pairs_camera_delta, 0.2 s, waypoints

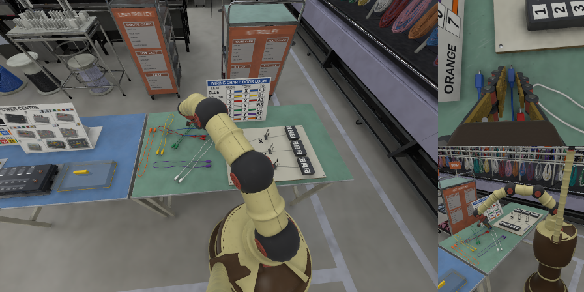R -38 -93 1087, 56 42 72, 5 85 -53, 18. Base. Head -13 57. Camera 895, 0 -54 -84

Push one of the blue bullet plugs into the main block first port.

position x=-1 y=+3 z=+3 rotation rx=-0.3 ry=-0.1 rz=+0.0 grip=-18 | base forward=+0 left=+0 turn_left=+0.0
